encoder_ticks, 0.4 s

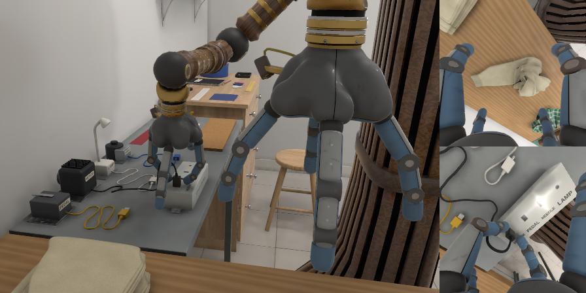R joints 0 43 -85 87 41 -98 -97, 470 178 75, 1 -12 -99, -100 0 -1, 28, tips 0 -24 179, 145 0 158, 0 24 179, -144 0 159. L joints 28 111 129 137 -76 -49 -73, 166 600 271, 0 0 -100, 0 -100 0, 195, tips 0 110 179, 110 0 179, 0 -110 179, -110 0 179. Torso joints 524. Camera 213 1013 484, 16 -92 -35, -98 -18 2
2049,2540,1085,3033,2520,938,948,28,0,-24,179,145,0,158,0,24,179,-144,0,159,2369,3306,3514,3606,1187,1491,1215,195,0,110,179,110,0,179,0,-110,179,-110,0,179,524

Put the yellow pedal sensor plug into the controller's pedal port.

2048,2570,1122,3097,2555,870,968,27,0,-23,179,146,0,158,0,23,179,-146,0,157,2369,3306,3514,3605,1187,1492,1215,195,0,110,179,110,0,179,0,-110,179,-110,0,179,524
